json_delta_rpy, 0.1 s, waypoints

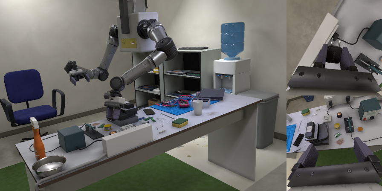R 457 -78 1044, -7 85 -52, 100 6 -5, 94. L 532 476 927, 39 17 -91, 40 -92 0, 34. Base. Camera 1111 1596 1338, -56 -79 -24, -81 59 -7

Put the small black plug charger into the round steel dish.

{"right": {"position": {"x": -0.1, "y": 0.0, "z": -0.1}, "rotation": {"roll": -0.1, "pitch": 0.0, "yaw": 0.0}}, "left": {"position": {"x": -0.1, "y": -0.5, "z": 0.1}, "rotation": {"roll": 0.0, "pitch": 0.1, "yaw": -0.4}, "grip": 0.00}, "base": {"forward": 124.0, "left": 0.0, "turn_left": 0.0}}
